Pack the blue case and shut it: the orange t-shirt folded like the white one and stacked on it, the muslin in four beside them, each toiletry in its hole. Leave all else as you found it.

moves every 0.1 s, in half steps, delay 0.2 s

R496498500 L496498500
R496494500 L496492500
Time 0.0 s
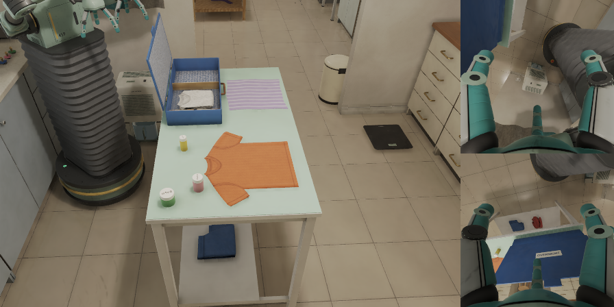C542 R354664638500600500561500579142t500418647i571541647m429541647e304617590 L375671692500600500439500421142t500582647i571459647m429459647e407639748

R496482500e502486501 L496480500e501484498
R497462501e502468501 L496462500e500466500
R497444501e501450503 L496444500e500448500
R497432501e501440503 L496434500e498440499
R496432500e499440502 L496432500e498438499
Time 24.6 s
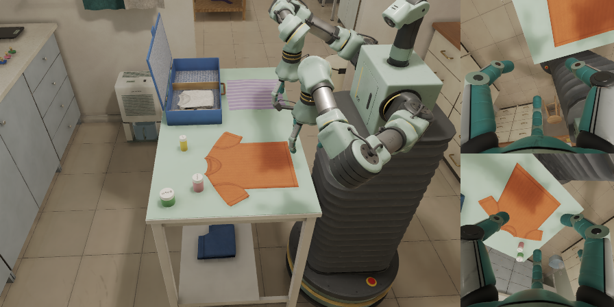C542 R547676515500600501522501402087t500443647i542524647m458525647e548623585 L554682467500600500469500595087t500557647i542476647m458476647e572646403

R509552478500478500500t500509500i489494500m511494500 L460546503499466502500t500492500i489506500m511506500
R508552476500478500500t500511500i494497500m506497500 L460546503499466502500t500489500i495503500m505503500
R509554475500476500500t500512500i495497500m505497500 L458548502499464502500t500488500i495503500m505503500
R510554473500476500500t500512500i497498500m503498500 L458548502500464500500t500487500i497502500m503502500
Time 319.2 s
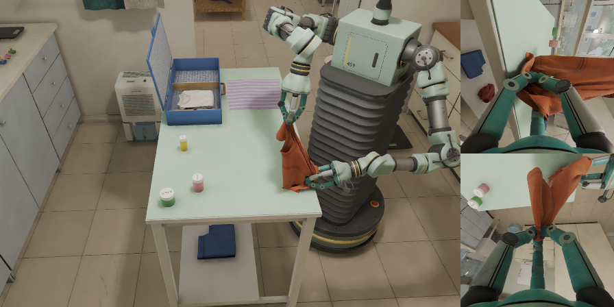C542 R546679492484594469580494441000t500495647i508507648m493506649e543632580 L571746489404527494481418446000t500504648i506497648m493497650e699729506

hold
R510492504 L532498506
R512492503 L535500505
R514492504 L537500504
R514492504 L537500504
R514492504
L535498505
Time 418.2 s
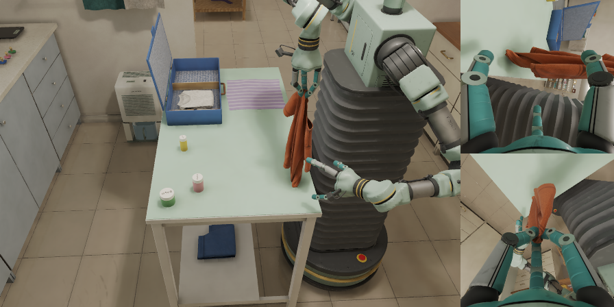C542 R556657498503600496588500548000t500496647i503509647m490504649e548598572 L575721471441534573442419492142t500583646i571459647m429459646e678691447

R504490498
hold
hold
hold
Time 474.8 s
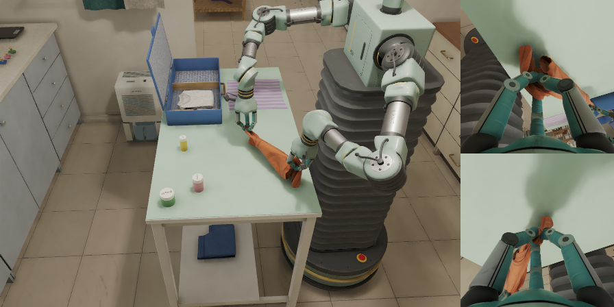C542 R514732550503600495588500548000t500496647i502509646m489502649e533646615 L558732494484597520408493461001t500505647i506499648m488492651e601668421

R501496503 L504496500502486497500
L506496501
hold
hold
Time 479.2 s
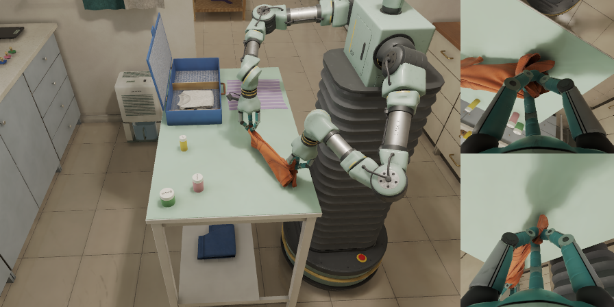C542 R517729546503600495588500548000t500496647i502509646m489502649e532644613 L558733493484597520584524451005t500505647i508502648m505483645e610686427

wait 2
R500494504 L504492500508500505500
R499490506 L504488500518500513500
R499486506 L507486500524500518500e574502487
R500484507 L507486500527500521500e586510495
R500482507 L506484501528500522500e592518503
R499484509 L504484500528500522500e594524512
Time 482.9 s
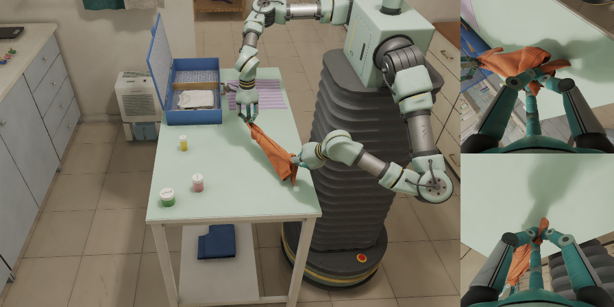C542 R515720548503600495588500548000t500496647i502509646m489502649e532638616 L558727493460576551572561466006t500506647i510510646m509489643e644693432

Lt500473479i462500470
Lt500473478i461501469m512523480
Lt500473478i459502467m513524479
Lt500473478i459502466
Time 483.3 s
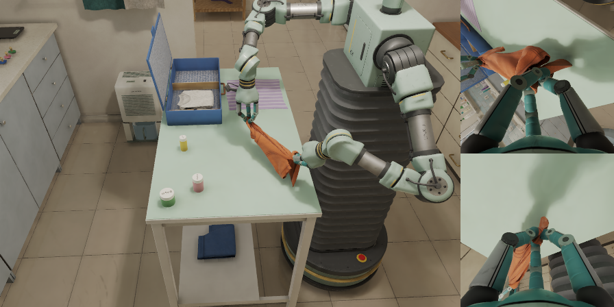C542 R515720549503600496588500548000t500496647i502509646m489502649e532638616 L558726493460575552572561467010t500499646i507518643m517493636e644693431

hold
Lt500473477m513524478
R502494504 L502476504
R500486507 L502468504
R499482509 L502462504t500472477
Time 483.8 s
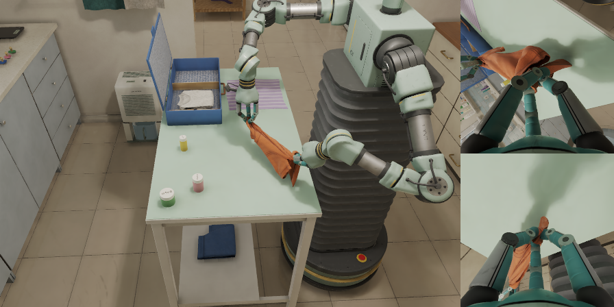C542 R515720549503600496588500548000t500496647i502509646m489502649e532638616 L558726493460575552572561467011t500499646i507518643m518493637e644693431

R500484507
Lm512524478
hold
hold
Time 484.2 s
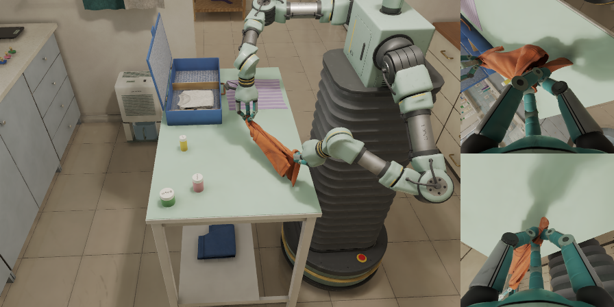C542 R514718549503600496588500548000t500496647i502509646m489502649e532637616 L558724493459575552571561467011t500498646i506519643m519494636e643693431

hold
hold
hold
hold
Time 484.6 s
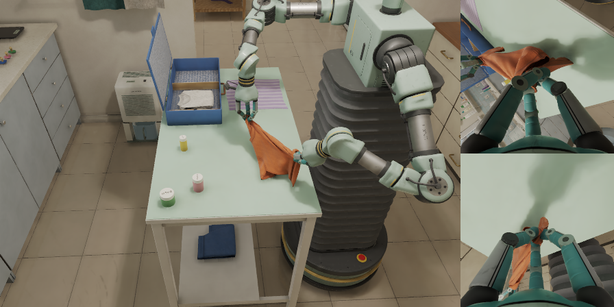C542 R514718549503600496588500548000t500496647i502509646m489502649e532636617 L558724493459575552571562467012t500498646i506519643m519494636e644692431

hold
hold
R501490506 L504470505
R499484509 L504462505
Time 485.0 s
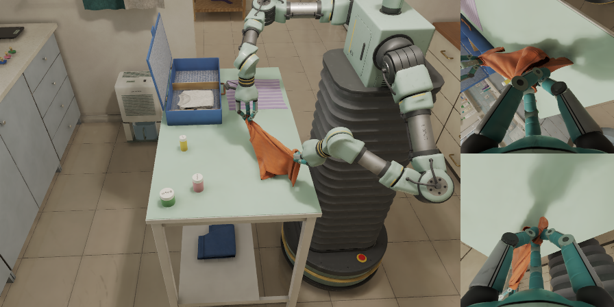C542 R514718549503600496588500548000t500496647i502509646m489502649e532636616 L558724493459575552571562467012t500498646i506519642m519493636e644692431

R498482511
hold
L506472506
hold
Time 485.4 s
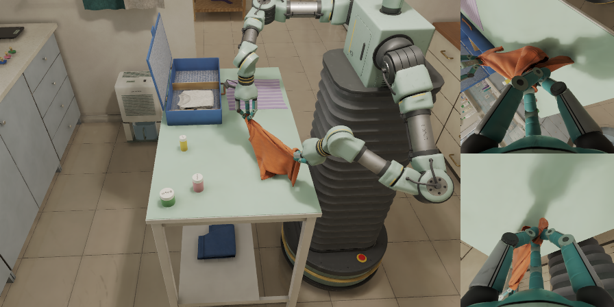C542 R513717550503600496588500548000t500496647i502509646m489502649e532635617 L558723493459575552571562467012t500497646i506519642m519494636e643692430

hold
R504496505
hold
hold
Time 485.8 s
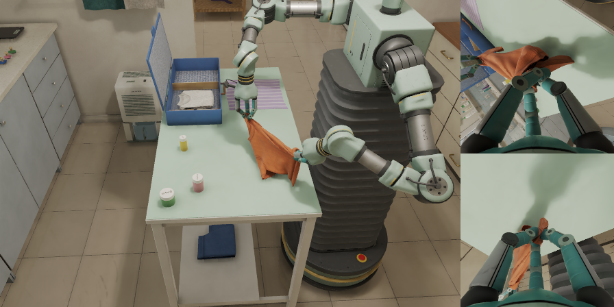C542 R513716550503600496588500548000t500496647i502509646m489502649e532635617 L558722493459575551571562467012t500498646i506519642m519494636e643692430

hold
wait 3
R499490509 L506466506
R498484511 L506460506
R498482511 L506458506
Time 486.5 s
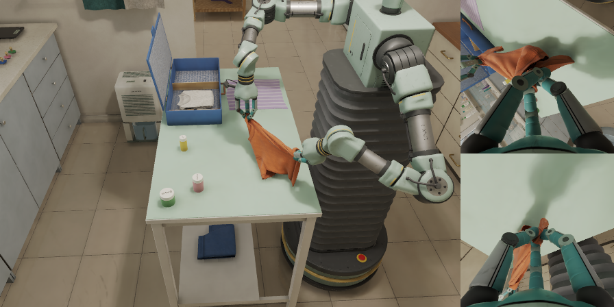C542 R513716550503600496588500548000t500496647i502509646m489502649e532635617 L558722493459575551571562466013t500497646i506519642m519494636e643692430

hold
hold
Li461500468
hold
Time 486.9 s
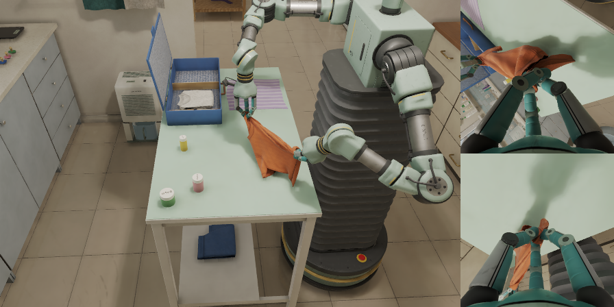C542 R513715550503600496588500548000t500496647i502509646m489502649e532634618 L558721493459575551571562466013t500497646i505520642m519495636e642691430

hold
R503496507 Lt500475478
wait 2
R502492508 L506464506
R500486512 L506458506e488498497
hold
L510444504
L510448504
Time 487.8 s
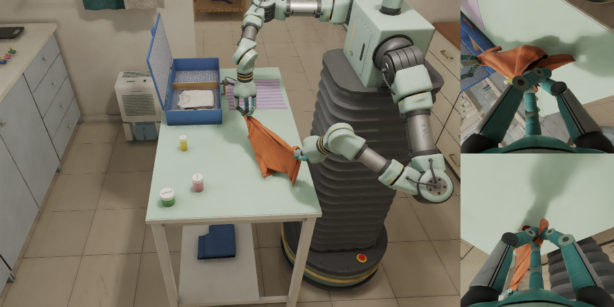C542 R513714551503600496588500548000t500496647i502509646m489502649e532633618 L558720493459576551571561466013t500497646i505520642m519495636e642691430

R503494507 Lm511522479
Lt500480482i464496472m507520484
L503490502t500486488i468495476m499515494
Li468495477
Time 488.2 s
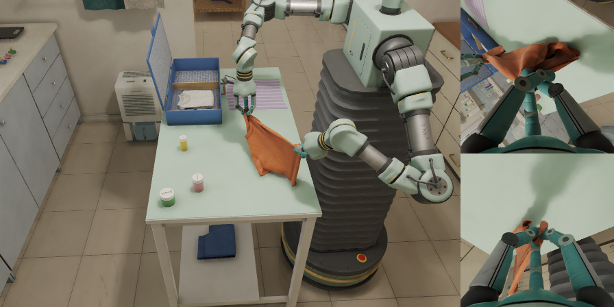C542 R512713551503600496588500548000t500496647i502509646m489502649e532633619 L558715493458575552571563467027t500487638i500523637m528501627e641690429

Lm499515494
hold
Lt500486486
Lt500485486
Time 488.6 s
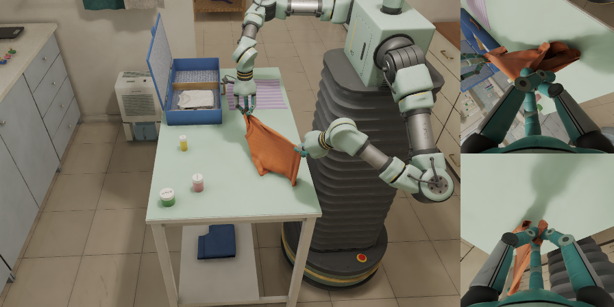C542 R512713551503600496588500548000t500496647i502509646m489502649e532633618 L558715493459574553571563467027t500487640i499523637m528500627e641691429

hold
R501494506 L506488501
R500490507 L504482500t500487488
R497488508 L504478500
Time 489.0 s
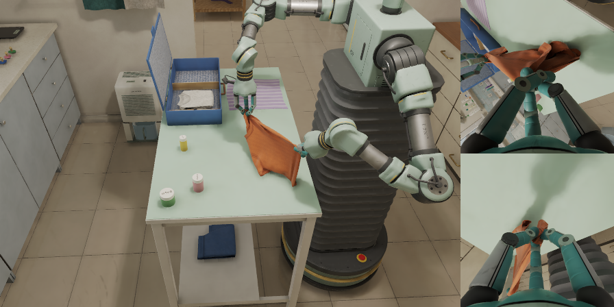C542 R512713552503600496588500548000t500496647i502509646m489502649e532633618 L558715493459574553571563467027t500487639i499523637m528500627e641691429

R499488509
R500492507
Lt500486487
hold
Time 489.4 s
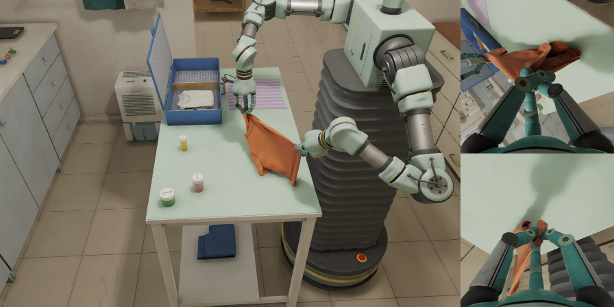C542 R512712552503600496588500548000t500496647i502509646m489502649e532632619 L558714493459574553571562467027t500487639i499523637m528501627e641690428

hold
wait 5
R500492507 L503482502
R499488509 L503476502
R498488511 L503476502
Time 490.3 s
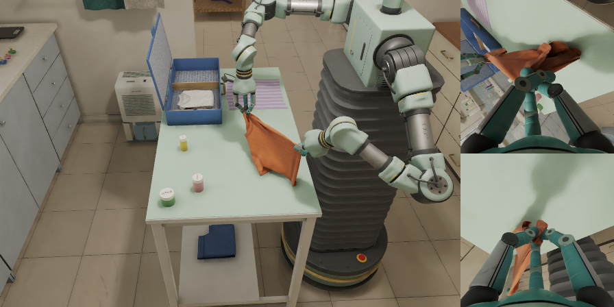C542 R512712552503600496588500548000t500496647i502509646m489502649e532632619 L558713493459574553571562467027t500487639i499523637m529501627e641690428

hold
L506482501
L506484501
hold
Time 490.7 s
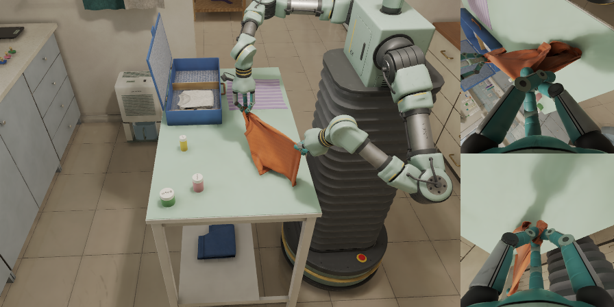C542 R511711553503600496588500548000t500496647i502509646m489502649e533631620 L558712493459574553571562467027t500488640i499523637m529501627e640690428

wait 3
R500492507 L504480500
R498488511 L504474500e490508505
R498486511 L504474500e490508505
R499490509 Le492508505
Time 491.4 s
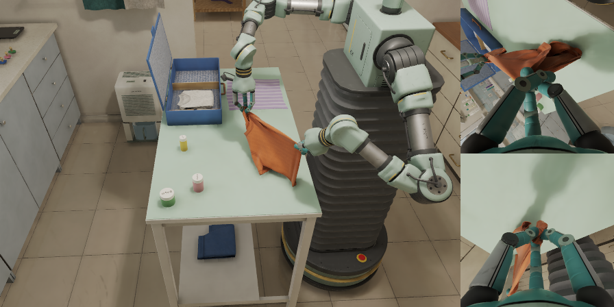C542 R511711553503600496588500548000t500496647i502509646m489502649e533631620 L558712493459574553571562467028t500487639i499523637m529501627e640690428

L506482501e494500499
Le495498497
Le495498497
Lt500488489e495496497
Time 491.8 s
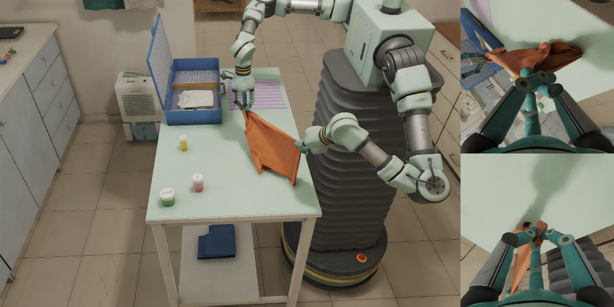C542 R511709554503600496588500548000t500496647i502509646m489502649e533630620 L558710493459574553571563467029t500486638i498523636m529501626e639691429

Le495496497
Le495496497
Le495496497
Le495498497
Le495496497
L502504504t500493493i475497482m497509498e495498497
L502506501t500512502i493486498m477499512
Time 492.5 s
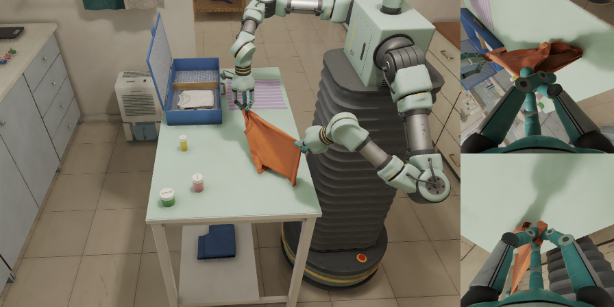C542 R511709554503600496588500548000t500496647i502509646m489502649e533630620 L558710493459574553571563467030t500485637i498523636m529501626e639691429

L504508498t500541510i521470510m452482520
L505504496t500555510i538460511m438475520
L506506494t500551509i532459510m449482515
L501508494i521477502m467490504
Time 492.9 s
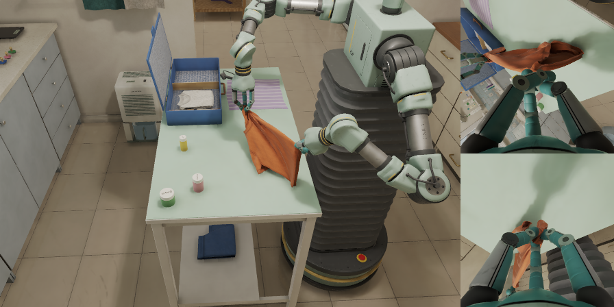C542 R511709554503600496588500548000t500496647i502509646m489502649e533630620 L558711493458574553570563467017t500492638i504522637m519497631e639691429

L501508494t500508499i509489500
L501508494m493499500
L502506497
hold
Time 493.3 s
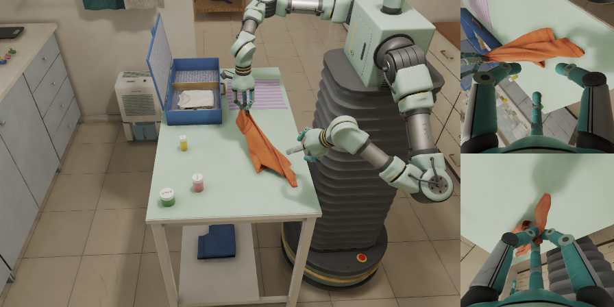C542 R511709554502600496588500548000t500496647i502509646m489502649e533630620 L558712492459574553571563467067t500543647i536481647m465479647e641691429

L503500502
hold
hold
hold
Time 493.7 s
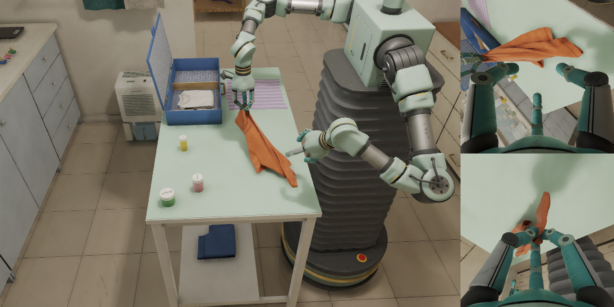C542 R511709554503600496588500548000t500496647i502509646m489502649e533630620 L558713491459574553571563467069t500543646i537479647m463479647e642691429

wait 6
L504496493
L511494479
L516492463
L521490454
L521490452
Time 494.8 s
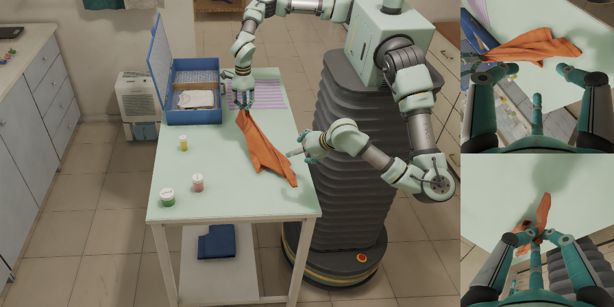C542 R511709554503600496588500548000t500496647i502509646m489502649e533630620 L558713490459574553571563467069t500543646i537479647m463479647e643690429

L521492452
L519492451
L521492452
L521490452
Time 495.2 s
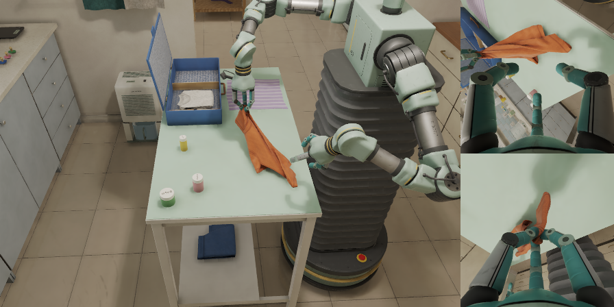C542 R511709554503600496588500548000t500496647i502509646m489502649e533630620 L561712482459574553571563468069t500543646i537479647m463479647e649686427

L521490452
L518492459
L513494475
hold
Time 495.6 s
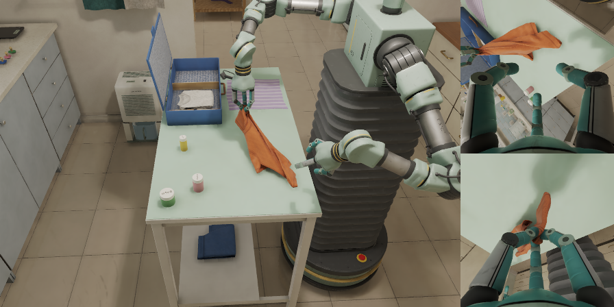C542 R511709554503600496588500548000t500496647i502509646m489502649e533630620 L564711474459574553571563467069t500543646i537479647m463479647e656683427

hold
hold
R504490500 L500498500497504505500t500496500i496502500m504502500
R507484497499500502500 L499498497496508510500t500488500i489506500m510506500
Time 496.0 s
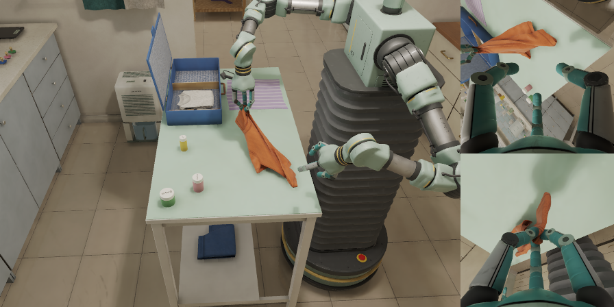C542 R511709554503600496588500548000t500496647i502509646m489502649e533630620 L566711471459574553571563467069t500543646i537479647m463479647e658682427

R510478492 L499498494494512513500t500488500m510506500
R511476490496500502500 L499498494493516515500t500488500i489506500m510506500
R511476490 L498498496492518516500t500488500i489506500m510506500
R512474491 L498498496493518519500t500488500i489506500m510506500
